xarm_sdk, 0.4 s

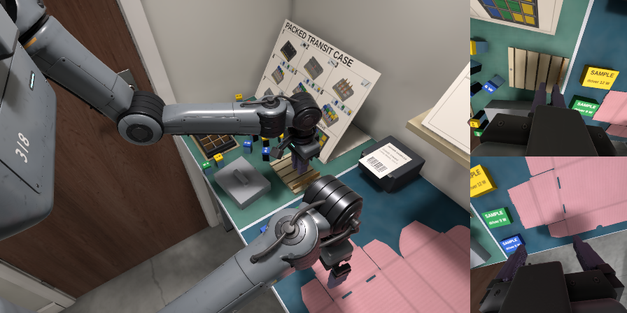R 414 -168 134, 0 0 -100, 0 -100 0, 94. L 525 99 69, 0 1 -100, 11 -99 -1, 14. Base. Camera 239 -351 739, 15 64 -75, 92 -37 -13
right.set_servo_cartesian([414.2, -168.0, 133.8, 179.9, 0.0, 0.0])
right.set_gripper_position(850)
left.set_servo_cartesian([525.3, 99.4, 68.7, -179.6, -0.2, 6.3])
left.set_gripper_position(125)
base.move(0.0, 0.0, 0.0)

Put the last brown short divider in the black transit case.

right.set_servo_cartesian([414.1, -168.1, 133.9, 180.0, 0.0, 0.0])
left.set_servo_cartesian([537.0, 78.1, 52.5, -179.8, -0.4, 6.4])
base.move(0.0, -0.2, 0.0)
